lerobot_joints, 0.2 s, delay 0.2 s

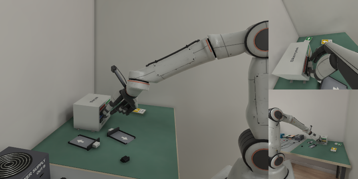R joints -30 4 116 -69 44 138, 654 219 894, 53 41 -74, 47 -87 -15, 38, tips 21 37 177, 34 96 178, 9 96 178, -14 57 94, -30 56 85. Torso joints 330. Base. Camera -85 690 1251, 73 -62 -27, -63 -77 6
{"j1.pos": -30.3, "j2.pos": 4.5, "j3.pos": 116.0, "j4.pos": -69.1, "j5.pos": 44.3, "j6.pos": 138.0, "grip.pos": 28, "thumb_x.pos": 20.8, "thumb_y.pos": 36.8, "thumb_z.pos": 176.6, "index_x.pos": 33.5, "index_y.pos": 95.8, "index_z.pos": 177.8, "middle_x.pos": 8.6, "middle_y.pos": 96.4, "middle_z.pos": 178.2, "ring_x.pos": -13.8, "ring_y.pos": 57.1, "ring_z.pos": 93.7, "little_x.pos": -30.4, "little_y.pos": 55.7, "little_z.pos": 84.9, "t1.pos": 329.9, "forward.pos": 0.0, "left.pos": 0.0, "turn_left.pos": 0.0}

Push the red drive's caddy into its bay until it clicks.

{"j1.pos": -30.8, "j2.pos": 7.2, "j3.pos": 112.9, "j4.pos": -69.0, "j5.pos": 45.0, "j6.pos": 137.8, "grip.pos": 28, "thumb_x.pos": 21.8, "thumb_y.pos": 36.8, "thumb_z.pos": 177.2, "index_x.pos": 33.4, "index_y.pos": 96.0, "index_z.pos": 177.8, "middle_x.pos": 8.6, "middle_y.pos": 95.8, "middle_z.pos": 177.4, "ring_x.pos": -13.9, "ring_y.pos": 57.5, "ring_z.pos": 93.0, "little_x.pos": -29.8, "little_y.pos": 55.8, "little_z.pos": 84.5, "t1.pos": 329.8, "forward.pos": -0.3, "left.pos": -0.3, "turn_left.pos": 0.0}
